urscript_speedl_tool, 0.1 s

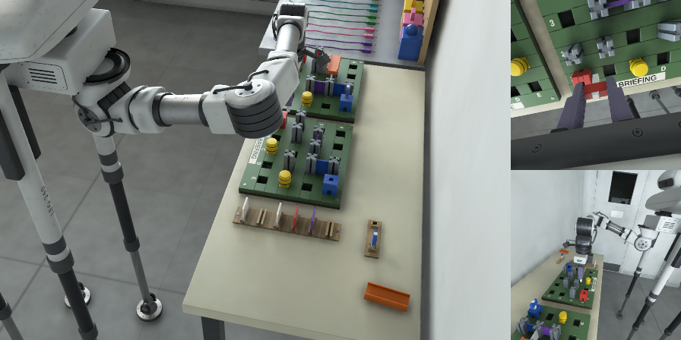R 87 846 1173, 0 100 -1, -23 -1 -97, 27. Base. Camera 1807, 0 69 73, 100 0 0

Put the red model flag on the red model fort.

speedl(in_tool([-0.078, -0.085, 0.072, 0.00, 0.00, 0.00]), a=5)
rq_move(254)
set_base([0.000, 0.000, 0.00])
